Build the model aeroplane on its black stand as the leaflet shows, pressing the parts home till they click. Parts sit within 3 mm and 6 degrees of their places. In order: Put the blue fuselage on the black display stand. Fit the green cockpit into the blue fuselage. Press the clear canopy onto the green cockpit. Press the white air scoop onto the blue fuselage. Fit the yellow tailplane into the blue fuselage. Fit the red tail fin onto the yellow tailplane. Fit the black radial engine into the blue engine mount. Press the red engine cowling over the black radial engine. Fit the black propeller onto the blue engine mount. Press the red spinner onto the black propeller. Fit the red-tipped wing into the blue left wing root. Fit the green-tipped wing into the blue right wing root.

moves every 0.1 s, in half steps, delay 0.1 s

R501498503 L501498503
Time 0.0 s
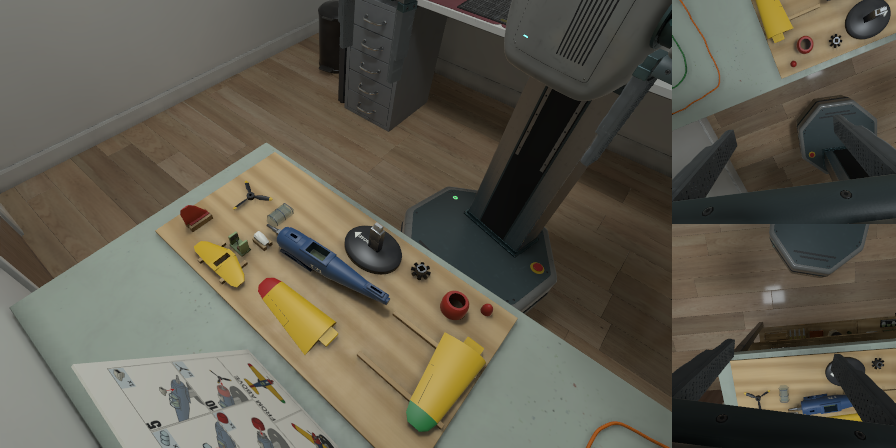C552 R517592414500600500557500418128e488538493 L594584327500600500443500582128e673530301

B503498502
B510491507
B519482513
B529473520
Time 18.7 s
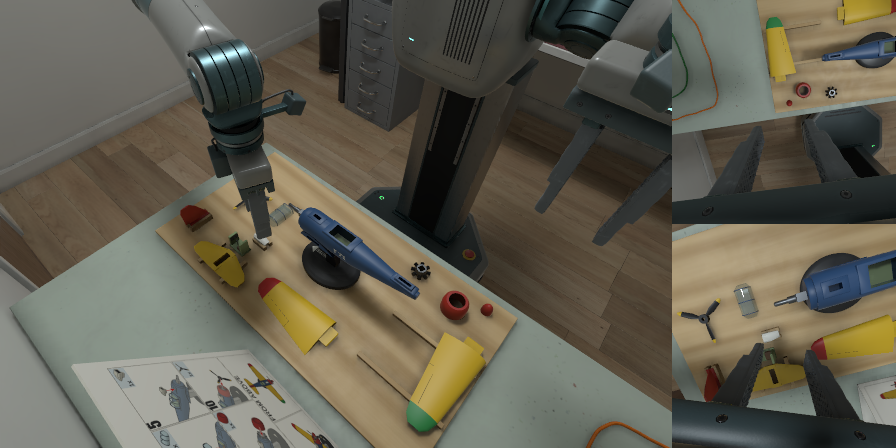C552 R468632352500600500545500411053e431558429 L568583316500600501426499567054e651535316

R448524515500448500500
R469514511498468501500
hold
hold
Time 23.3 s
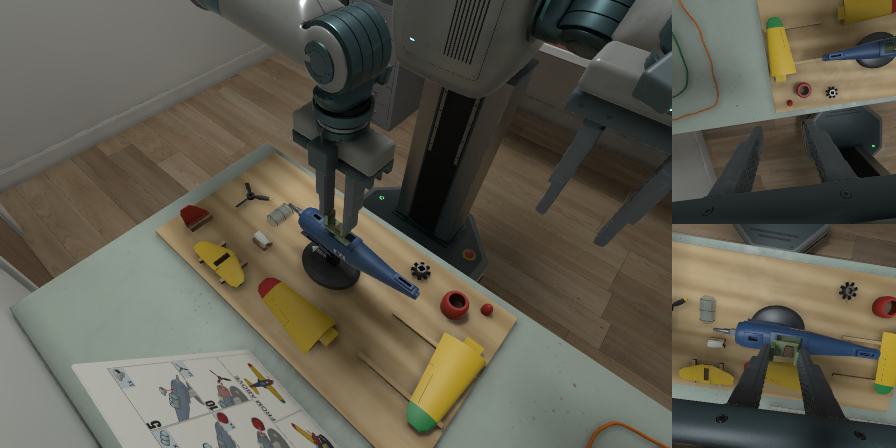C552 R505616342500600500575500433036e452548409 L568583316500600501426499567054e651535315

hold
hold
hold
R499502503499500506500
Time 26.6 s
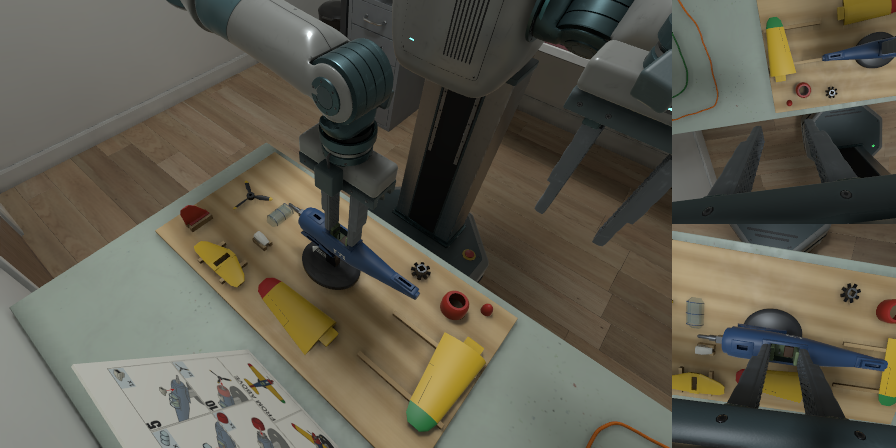C552 R506625342500600501575500434036e452553407 L568583316500600501426500567054e651535316

R501504502
R499498503
hold
hold
R499498503500500500512
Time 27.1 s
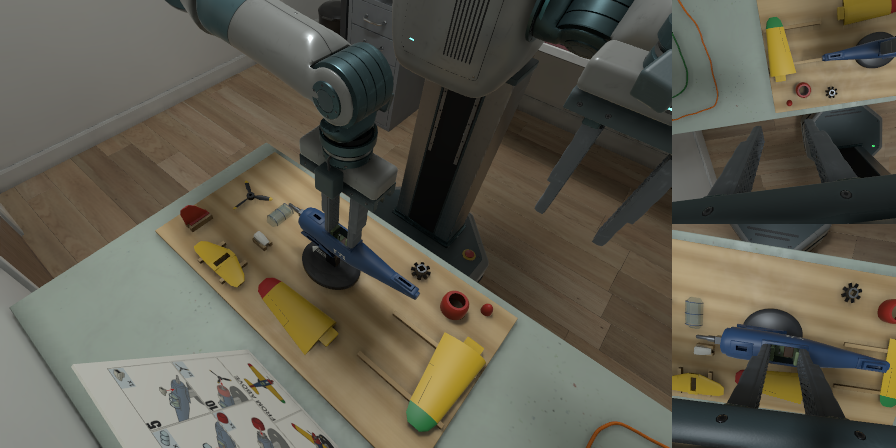C552 R506626342500600501575501434036e452554407 L568583316500600501426500567054e651535316

hold
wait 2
R499494503
R501488502
R501476502
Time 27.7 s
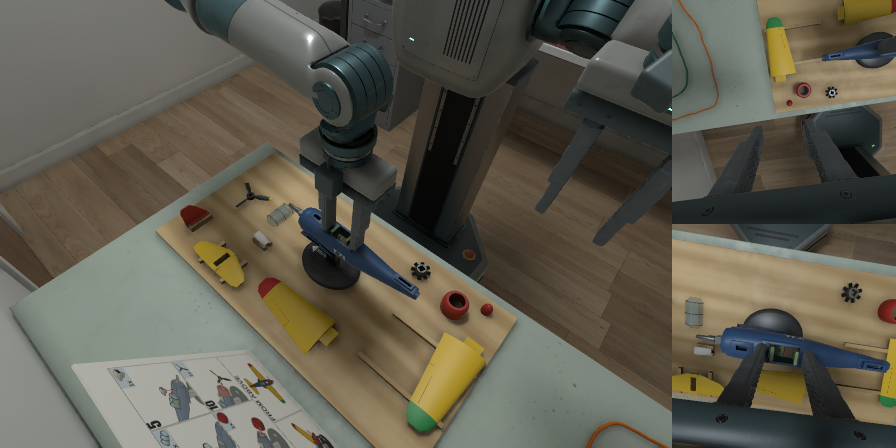C552 R506626342500600501575501434048e452553407 L568583316500600501426500567054e651535316

R499462503
R498454518
R493454548
R487470582
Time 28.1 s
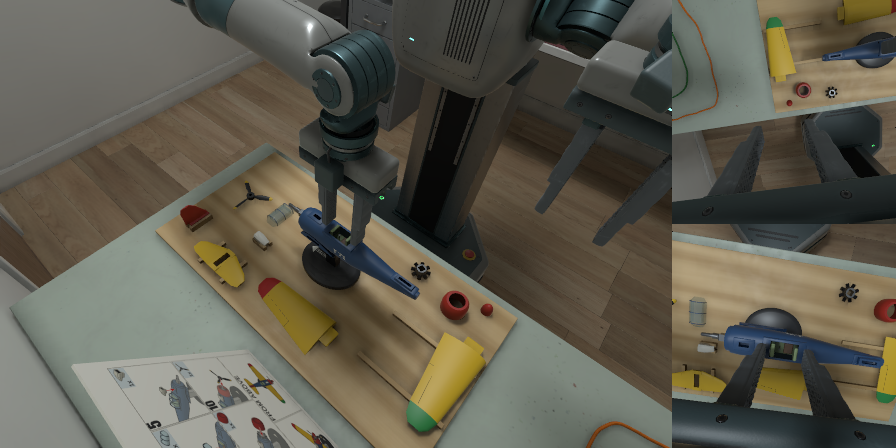C552 R506622342500600501575501434048e452551408 L568583316500600501426499567054e651535316

R478494617
R461520632e418504584
R442544631e412518595
R420566611
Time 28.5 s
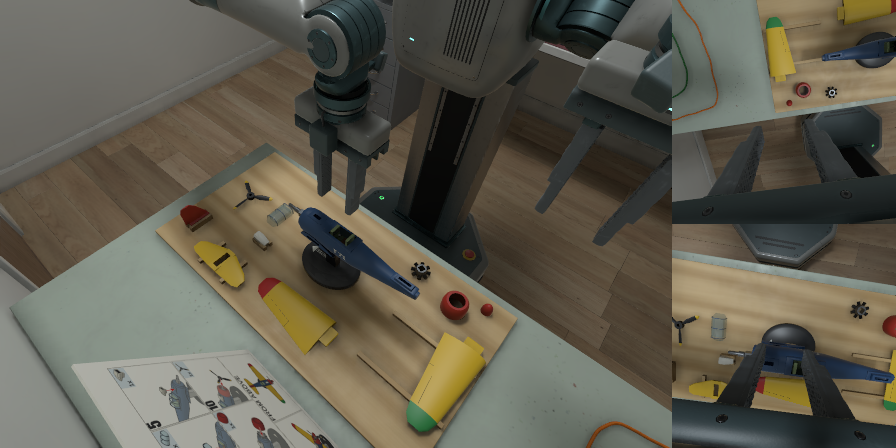C552 R503619356500600500575500434048e443549417 L568583316500600501426499567054e651535316

R401582586502502499500
R392588561
R392586543500502500500
R406574532
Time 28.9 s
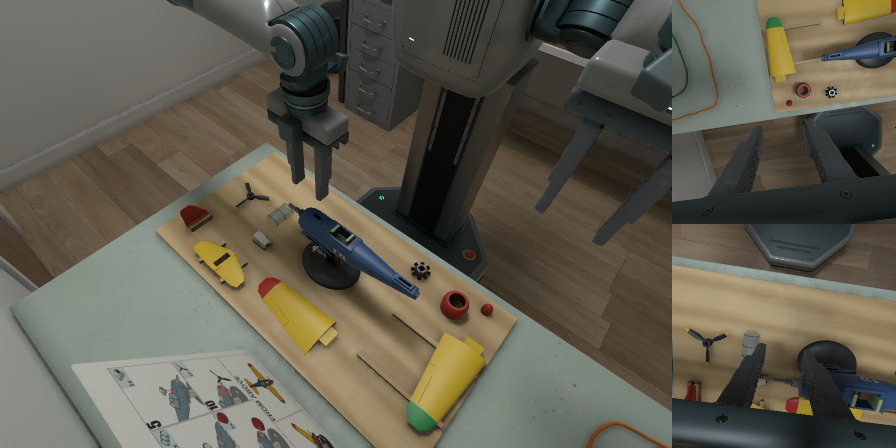C552 R489630371500600500574500433048e430555431 L568583316500600501426499567054e651535316

R427556523
R452536514 L502498503
hold
hold
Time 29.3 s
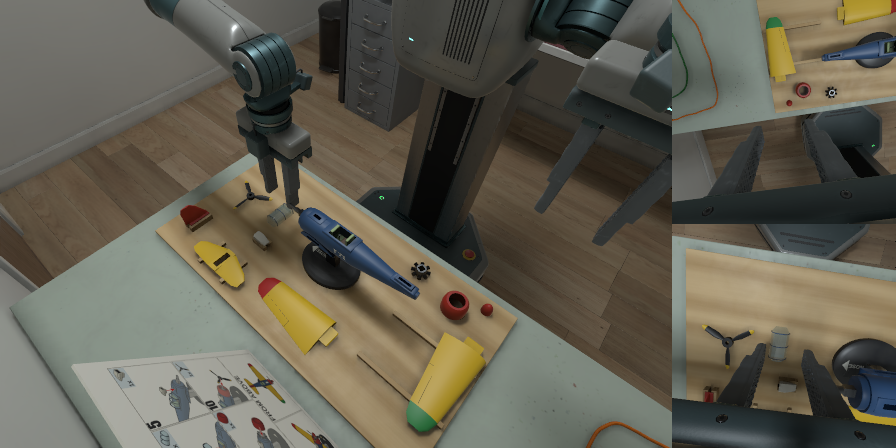C552 R477640375500600500574500433048e424562441 L568583316500600501426500567054e651535316

hold
hold
R499506503
R499516503
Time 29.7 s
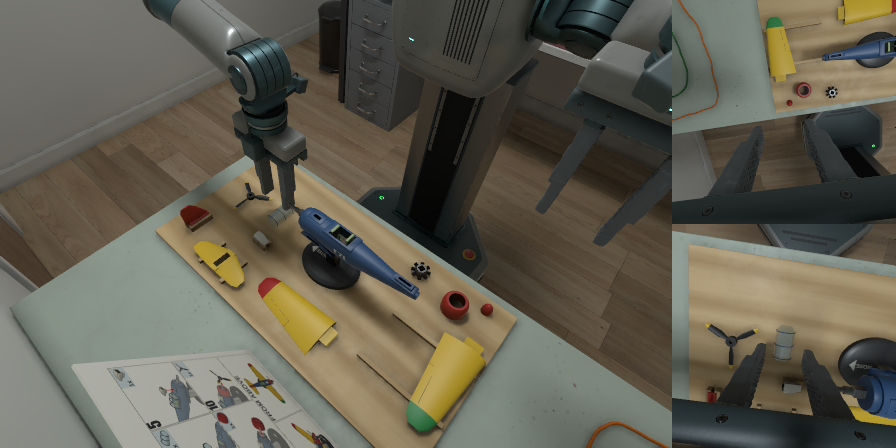C552 R475641375500600500574500433048e424562441 L568583316500600501426499567054e651535316

R499534503
R498546501
R498552501
R499550503
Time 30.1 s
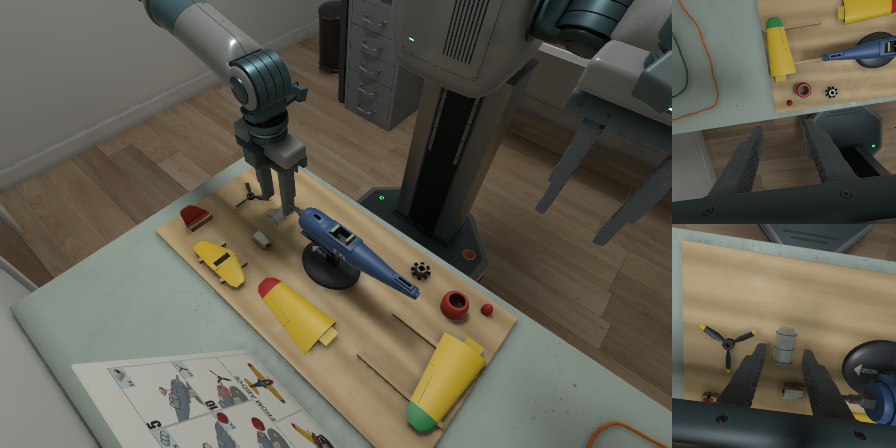C552 R475647375500600500574500433048e424565441 L568583316500600501426500567054e651535316

R501540502
R501528502e502516496
Re502508496
R499506503
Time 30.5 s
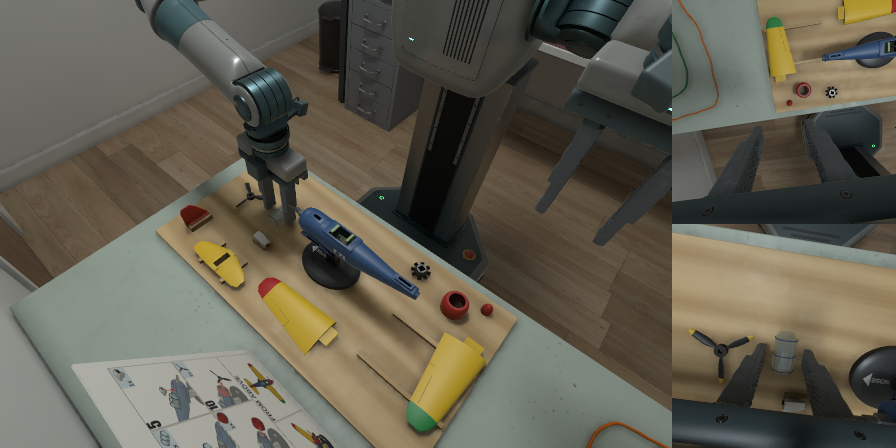C552 R475653375500600500574500433048e424570441 L568583316500600501426500567054e651535316

hold
hold
hold
R499498503500500500460
R501498502500500500460
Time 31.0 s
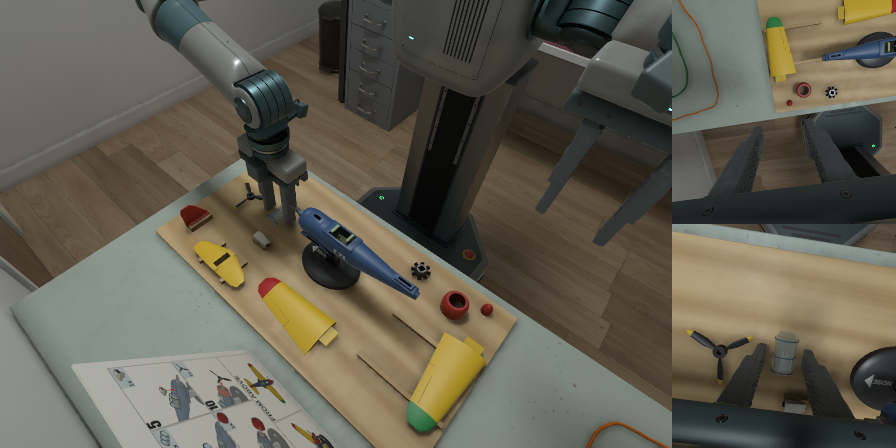C552 R475654375500600500574500433048e424570441 L568583316500600501426500567054e651535316

R501498502500500500471
hold
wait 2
R499492503
R499482503
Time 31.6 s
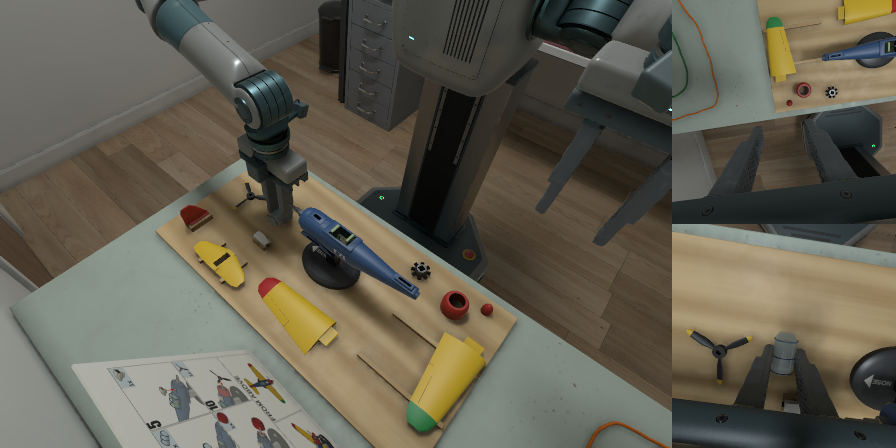C552 R475654375500600500574500433028e424570441 L568583316500600501426500567054e651535316

R504462502500502500500
R511440502500508500500
R537416502500526500500
R564396504500544500500e520436468
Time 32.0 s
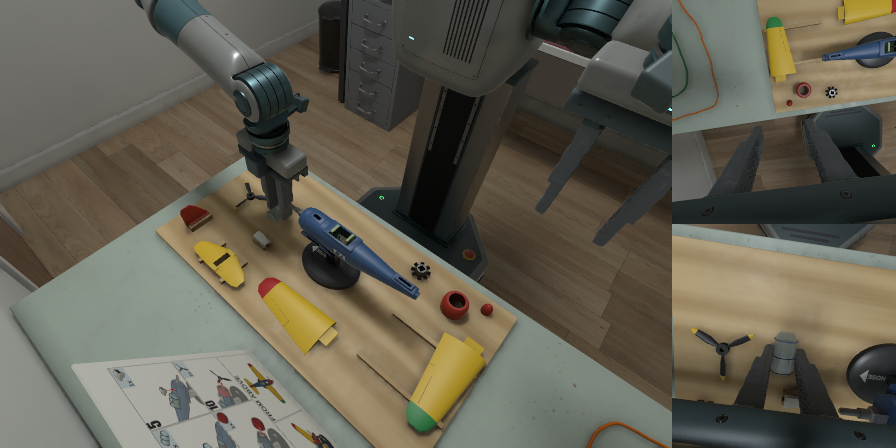C552 R476649375500600500573500432028e424567441 L568583316500600501426500567054e651535316

R589386497500564500500e532426451
R599386488500578500500e544422438
R594402468500590500500e555432426
R581422448500596500500e558442427
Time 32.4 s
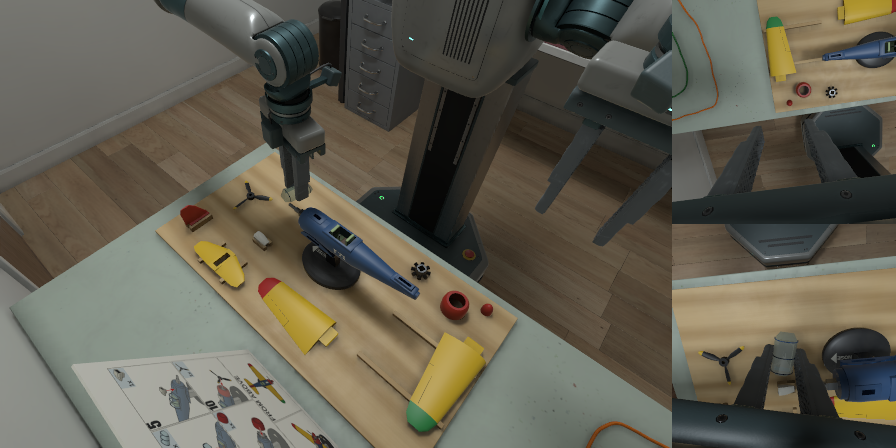C552 R487633374499600500551500414028e428557435 L568583316500600501426500567054e651535316

R564444430502598499500
R553460416499600498500
R545472407499600498500
R539478401497600499500
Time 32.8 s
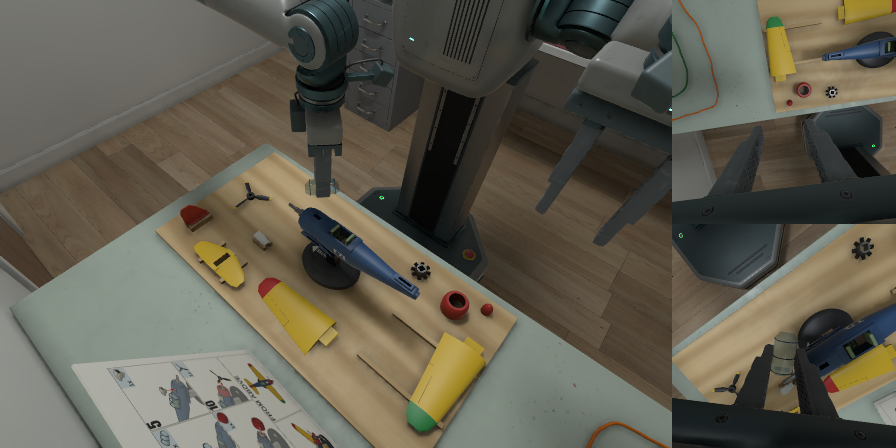C552 R498623364500600501503501400028e438549423 L568584316500600501426500567054e651535316

R535482403498596501500
R530484409498588501500
R524486427498570501500
R517490449498552501500
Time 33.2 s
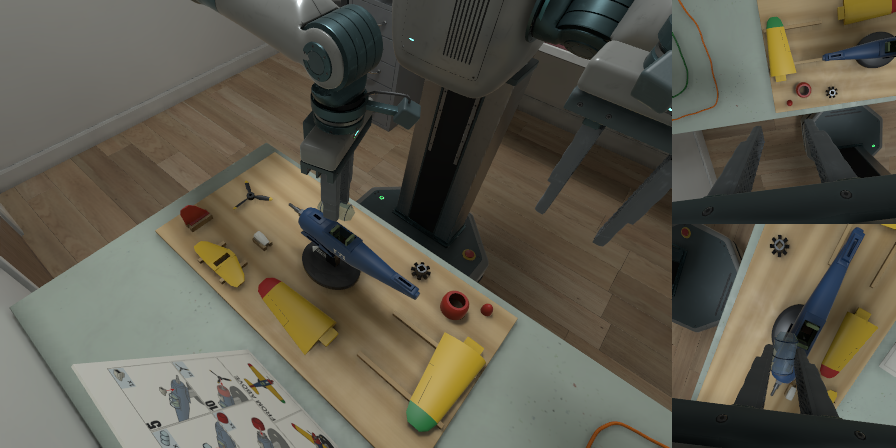C552 R504620349500600501453501412028e448546412 L568583316500600501426500567054e651535316

R510494472
R504496488497516499500
hold
hold
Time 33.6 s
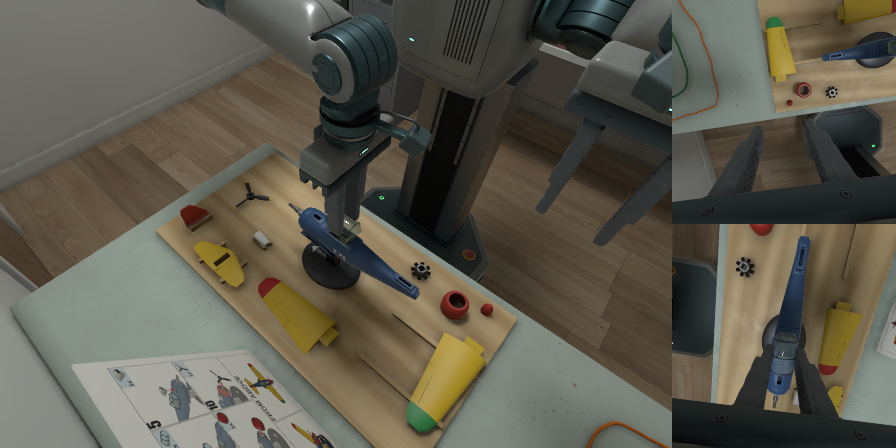C552 R506619342500600501434501425028e453545408 L568583316500600501426500567054e651535316

hold
hold
R499502503
R499506503
R499512503
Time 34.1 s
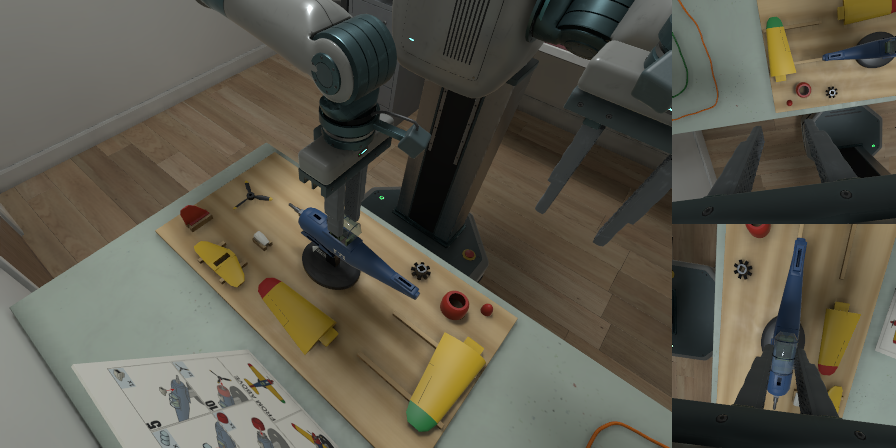C552 R506619342500600500433500425028e453545408 L568583316500600501426500567054e651535316

R499516503497500499500
R499514503
R499510503
R499508503
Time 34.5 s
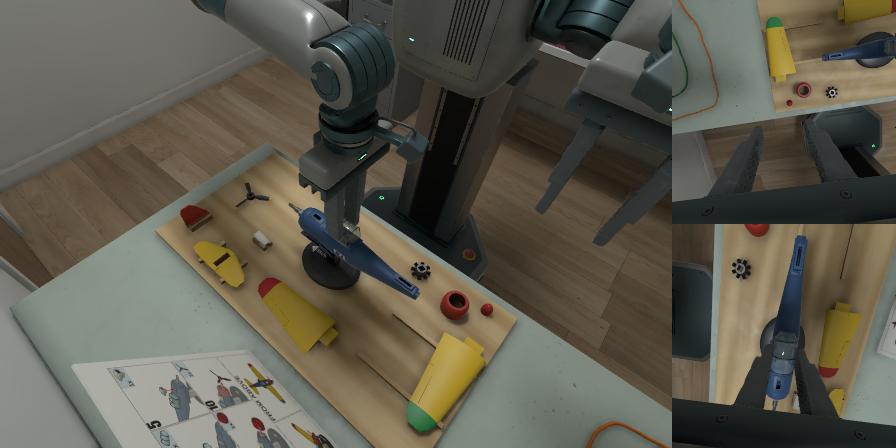C552 R506622342500600499433500425028e452547408 L568583316500600501426499567054e651535316

R499506503
R499506503
R499506503
R499506503
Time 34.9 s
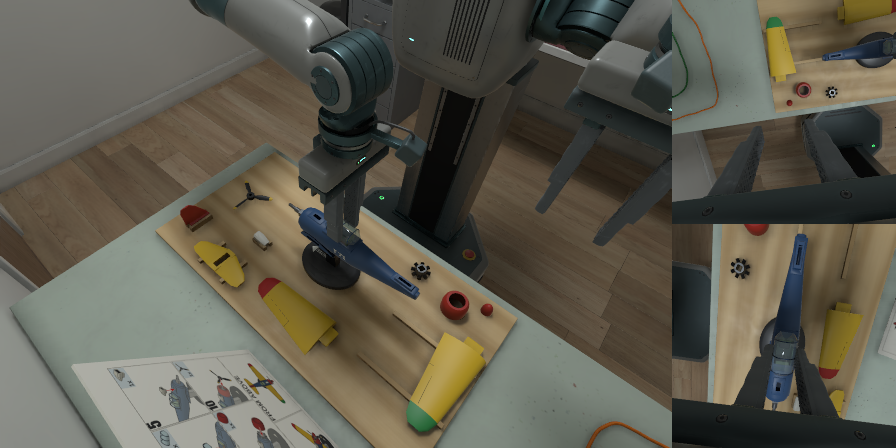C552 R506623342501600499433500425028e452548409 L568583316500600501426500567054e651535316

R499506503
hold
hold
hold
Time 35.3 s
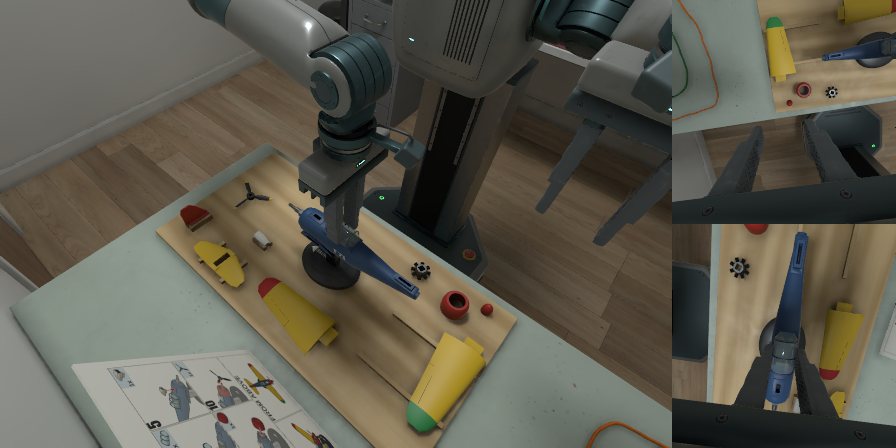C552 R506624342501600499433500425028e452548408 L568583316500600501426500567054e651535316

hold
R501502502
R501508502
R499514503
R499516503
R499520503
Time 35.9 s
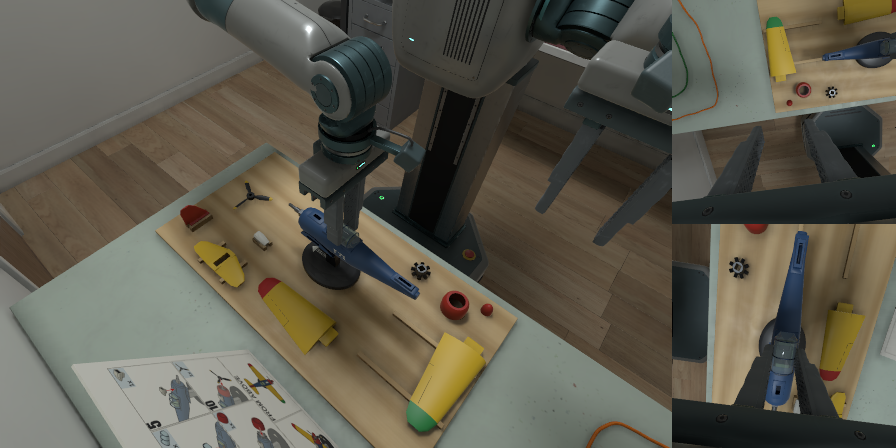C552 R506625342501600499433500425028e452549408 L568583316500600501426500567054e651535316

R499524503
R499524503
hold
R499514503
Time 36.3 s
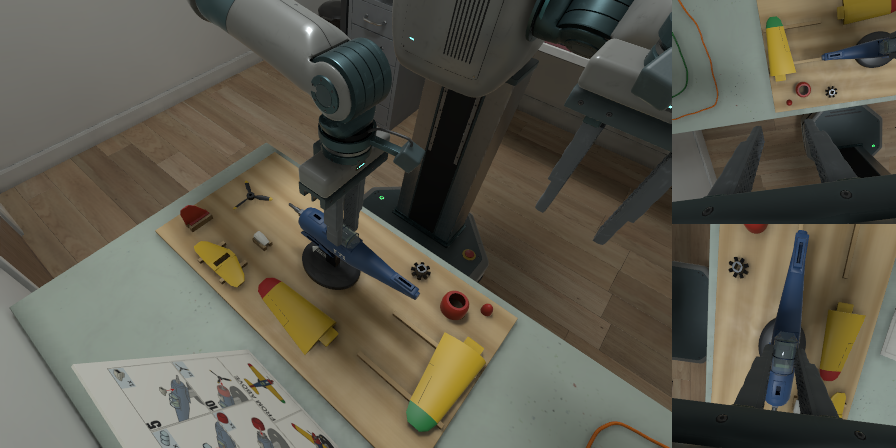C552 R506625342501600499433500425028e452549408 L568583317500600500426500567054e651535315

R499506503
R499498503
R499492503
hold
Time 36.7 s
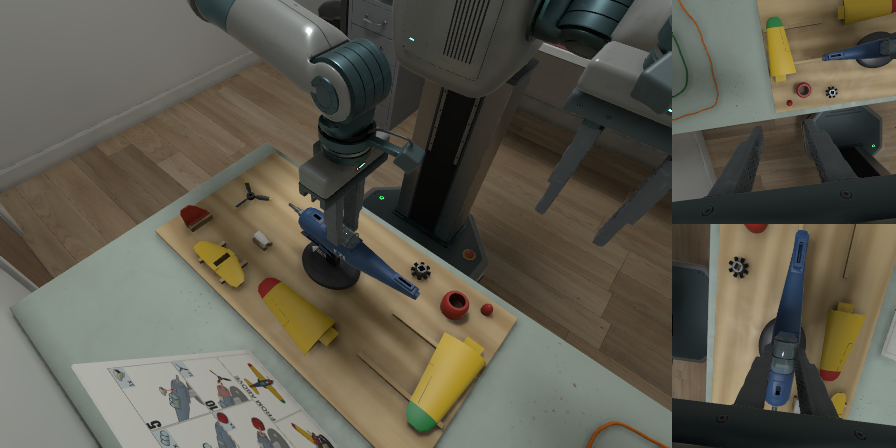C552 R506625342501600499433500425028e452549408 L568584316500600501426499567054e651535315

R499490503
hold
hold
R501494502
R502498503500500500514
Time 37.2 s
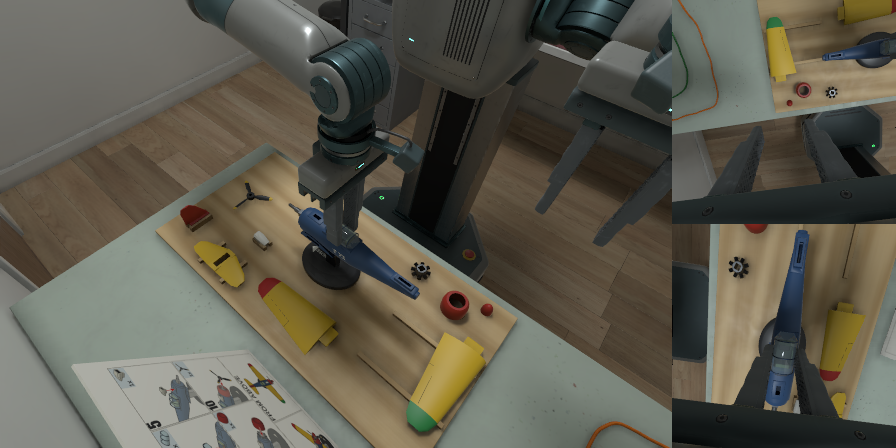C552 R506625342501600499433500425028e452549408 L568583316500600501426500567054e651535316

hold
hold
hold
hold
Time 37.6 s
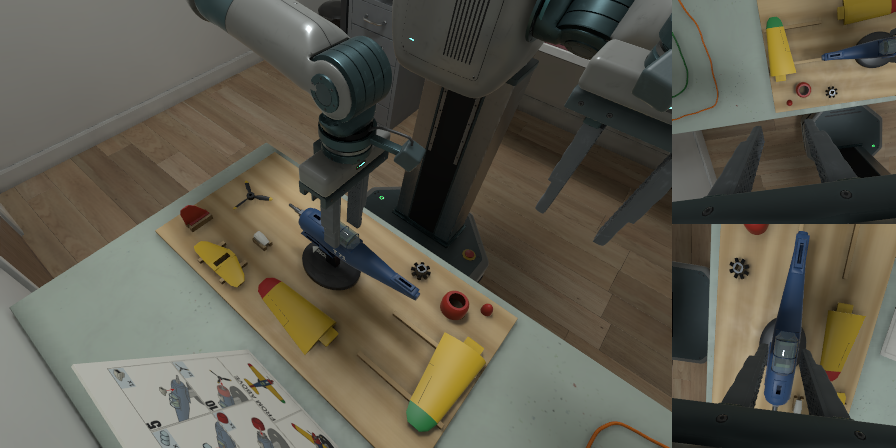C552 R506625342501600499433500425042e452549408 L568583316500600501426500567054e651535316

R499494503
R499484503
R498466504
R492452505500500500494e502470506
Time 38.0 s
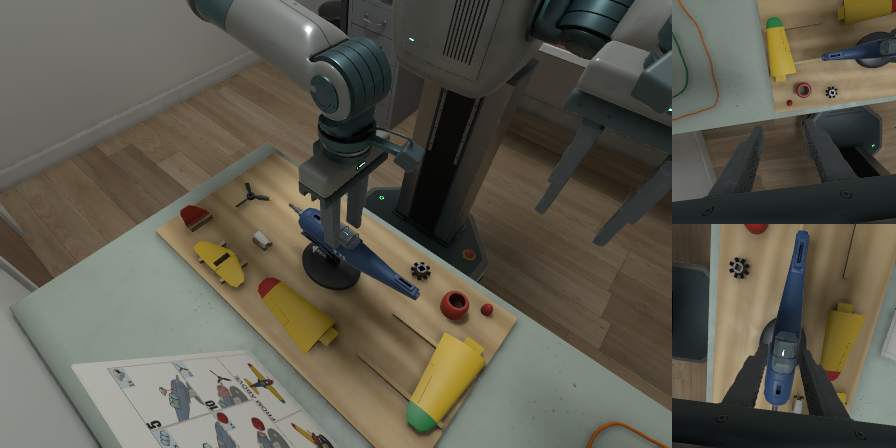C552 R506625342501600499433500425042e452549408 L568583316500600501426500567054e651535316

R464454518
R431466533501502502500
R393490548
R369514559
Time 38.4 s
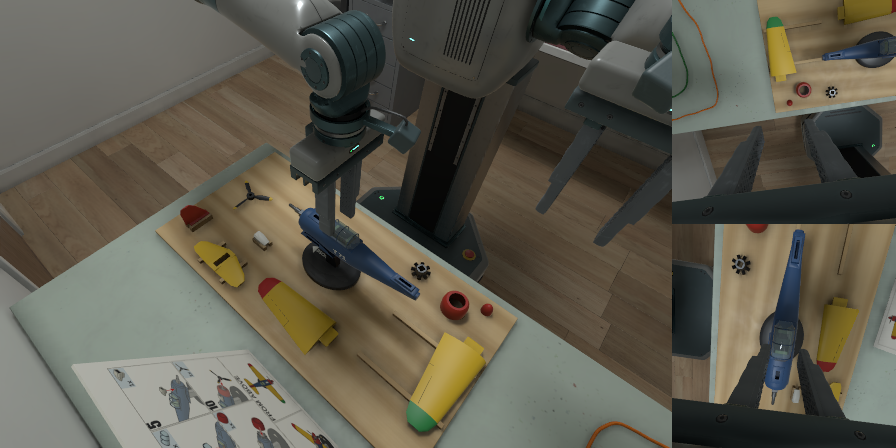C552 R502618343501600499433500426036e450545412 L568584316500600501426499567054e651535316

R359542562
R362566563
R383586554
R407600544
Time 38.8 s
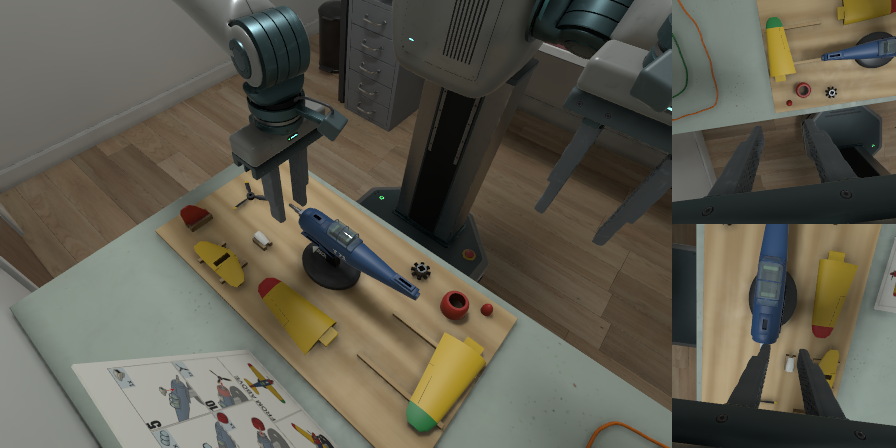C552 R482623352500600499433500426036e437548424 L568583316500600501426499567054e651535316

R434590531
R456568521e481536522
R475540514
hold
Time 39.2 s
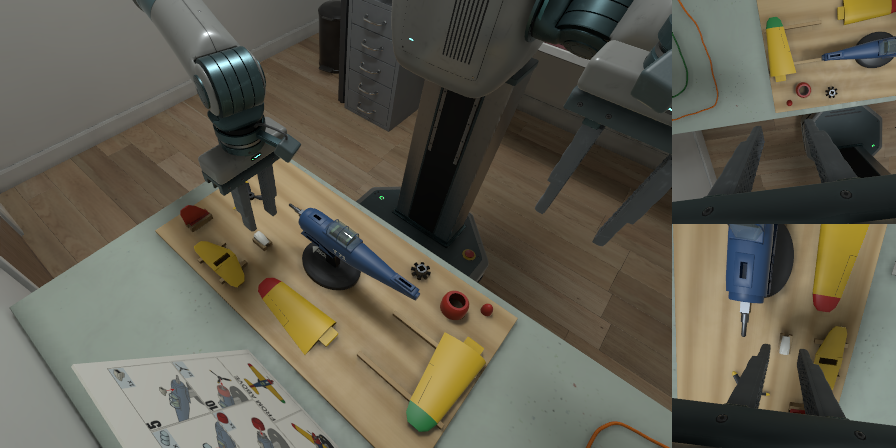C552 R469637357500600500433500426036e430557432 L568583316500600501426499567054e651535316

hold
hold
hold
R499506503
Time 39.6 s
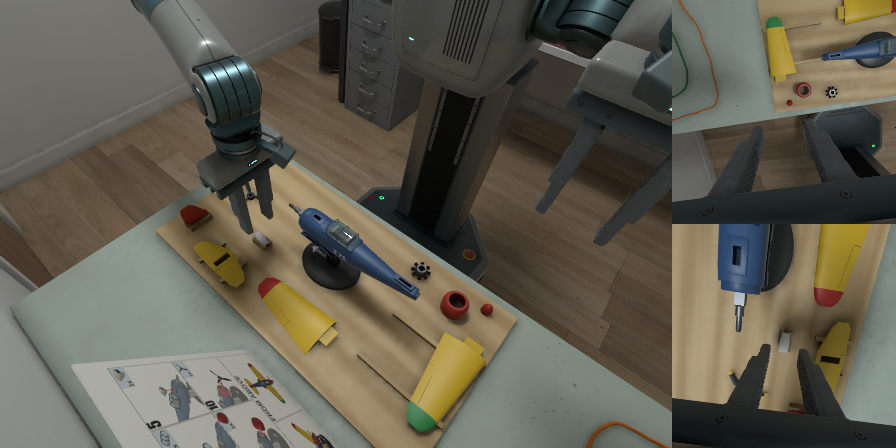C552 R468639358500600500433500426036e429557433 L568583316500600501426499567054e651535316

R499516503
R499534503500502500500
R498548501
R501554502
